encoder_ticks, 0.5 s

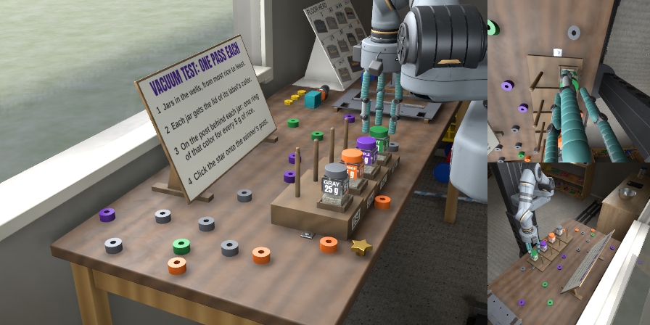R joints -26 91 48 93 -11 46 -34, 376 -306 108, 1 0 -100, -69 -72 0, 52. Torso joints 775. Base. Camera 71 939 590, 43 -80 -42, -89 -46 -4
1753,3086,2589,3105,1920,2566,1663,52,775,0,0,2048

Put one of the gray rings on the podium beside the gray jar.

1896,2988,2622,2990,1891,2663,1590,43,775,0,0,2048
